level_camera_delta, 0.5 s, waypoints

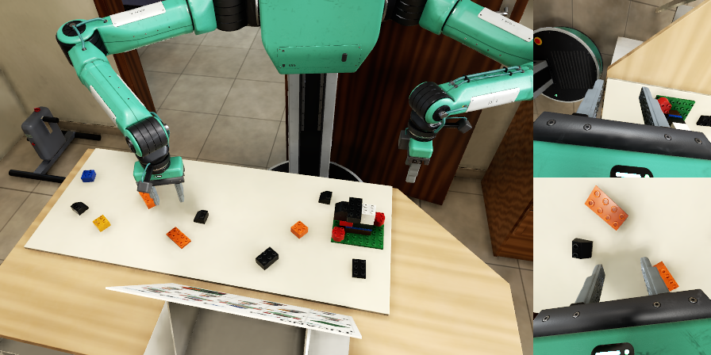R -288 789 672, 1 100 0, -99 0 -12, 52. L 331 767 724, 0 100 -1, -21 -1 -98, 52. Base. Camera 877, -4 73 68, 100 5 0

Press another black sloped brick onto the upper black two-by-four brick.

R319520522499563500500 L500500500 B500500500
